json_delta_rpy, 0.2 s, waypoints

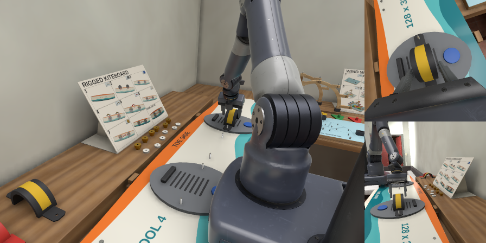R 271 -519 75, -1 -50 -87, -100 0 1, 66. Base. Camera 83 482 477, 37 -83 -42, -91 -42 3

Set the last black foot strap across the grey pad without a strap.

{"arm": {"position": {"x": 1.1, "y": 2.6, "z": 11.9}}}
